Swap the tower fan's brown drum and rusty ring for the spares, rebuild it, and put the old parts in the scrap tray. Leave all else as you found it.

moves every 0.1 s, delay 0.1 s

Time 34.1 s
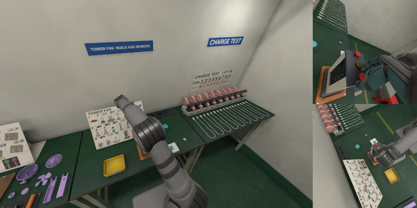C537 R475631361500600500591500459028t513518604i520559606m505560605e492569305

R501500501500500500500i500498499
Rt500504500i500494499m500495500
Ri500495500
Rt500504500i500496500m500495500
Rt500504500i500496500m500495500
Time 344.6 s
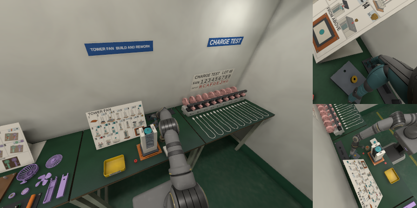C537 R493682423500600500432500574081t512489603i520588605m505590606e513599336

R500521499e497512502
R500520499500502500500
R500518499
R500515500
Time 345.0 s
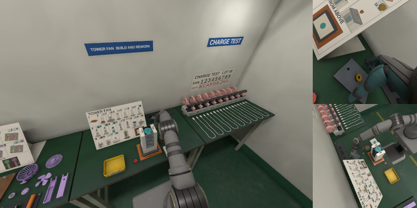C537 R492689422500600500434500575081t512489603i520588605m505590606e512603337

R501510500
R500505500
hold
Rm500500499
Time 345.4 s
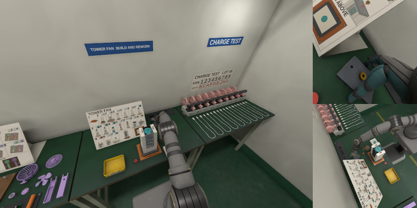C537 R492692423500600500434500576081t512489603i520588605m505590606e512605337

hold
Rt500503501i500497501m500497500
Rt500505501i500495500m500494500
Ri500496500
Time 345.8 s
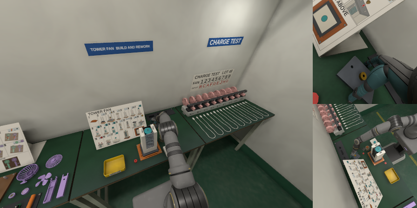C537 R492692423500600500434500576081t513491604i520586605m505590605e512605337

Rt500505501i500498500m500494501
Rt500506500i500500499m500493501
Ri500501499
Rt500499500i500506498
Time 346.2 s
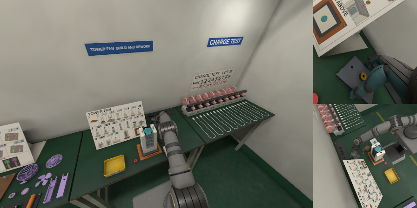C537 R492692423500600501434499575073t513497604i520582607m505584605e512605337

Rt500499500m500495500
Rm500495500
Rm500494500
Rm500494500
Rt500502500m500499500
Rt500510501i500499500m500496500
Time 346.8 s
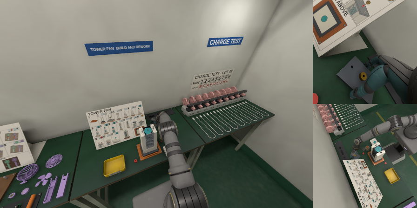C537 R492692423500600501434500575074t513495604i520584606m505580605e512605337

Rt500518501i500495501m500492500
R501499500t501523501i500493502m500488500
R501490500t501521501m500487500
R501478500t501522500i500493501m500486500
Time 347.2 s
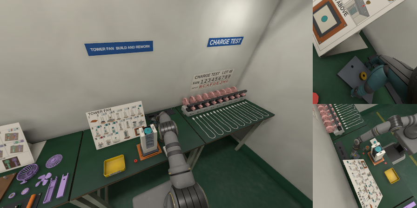C537 R492691423500600500434500575069t513499605i520582607m505581605e512605337

R500461500t500521500
R500448500
R500439500
R500435500
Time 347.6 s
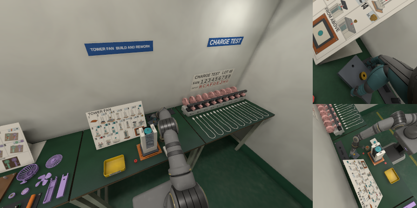C537 R492676423500600500434500575069t513499605i520581606m505580605e511595334

R500435499
R501436497
R499443488499501500500e494468480
R497449478499504500500e491462472
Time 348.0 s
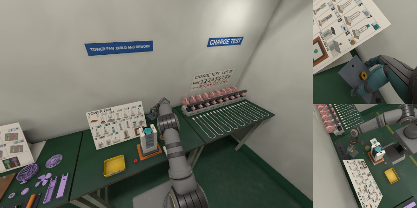C537 R492654421500600500435500576069t513499605i520581606m505580605e510584329

R495457464500506500500e490455462
R493462454500508500500
R492464448500509500500
R492465446499509500500
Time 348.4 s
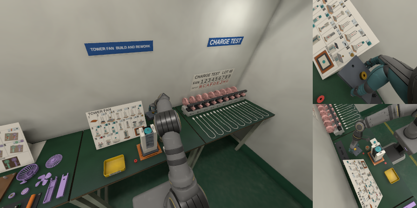C537 R490639407500600501441500581069t513499605i520581606m505580605e508567314

R492466445499509500500
R492467445499509500500
R492470444499510500500
R492475442499510500500
